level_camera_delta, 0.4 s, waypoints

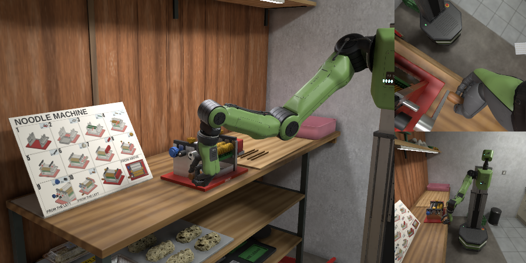R -6 394 1140, -57 65 51, 50 76 -41, 16, tips 14 31 124, 24 62 125, 5 61 125, -10 43 56. Base. Camera 469, 0 22 98, 100 0 0

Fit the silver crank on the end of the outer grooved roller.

R502519502500499500485t502524491i498487495m500488495r500500500 B500500500
